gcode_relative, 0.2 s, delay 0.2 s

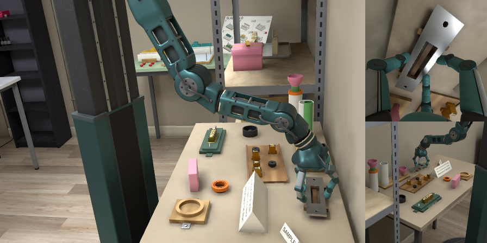R 516 132 21, 0 0 -100, -93 -37 0, 55, tips 0 -45 152, 27 16 151, -27 15 151. Base. Camera 850 -805 647, -59 72 -36, 79 60 -10

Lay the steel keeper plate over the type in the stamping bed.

G91 G1 X0.0 Y0.0 Z2.8 A0.1 B-0.4 C0.0 S40.0
M100 (index) 0.9 -1.1 -0.4
M100 (middle) -0.4 -1.5 -0.3
